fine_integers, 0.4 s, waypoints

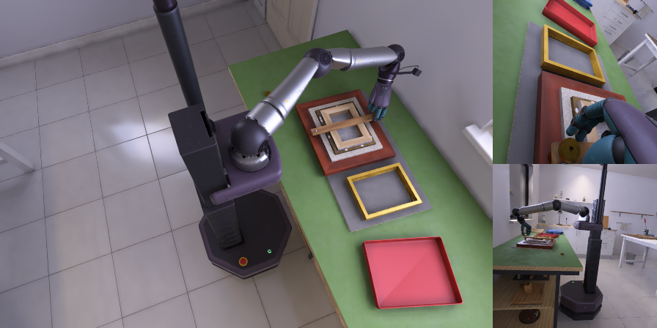R 651 77 919, 0 0 -100, -57 -82 0, 35, tips 15 22 125, 24 72 125, 7 73 126, -10 40 66, -21 39 60. Base. Camera -83 -459 1989, 12 43 -90, 94 -35 -4
65088,7690,91898,29962,-9319,0,3538,1518,2164,12452,2426,7152,12543,660,7251,12572,-991,4024,6595,-2145,3869,5984,0,0,0

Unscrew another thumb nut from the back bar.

65117,7616,91732,29981,-9388,-82,2448,1518,2664,12452,2326,6652,12543,661,6651,12572,-994,4031,6562,-2124,3864,5986,-3,-10,-6
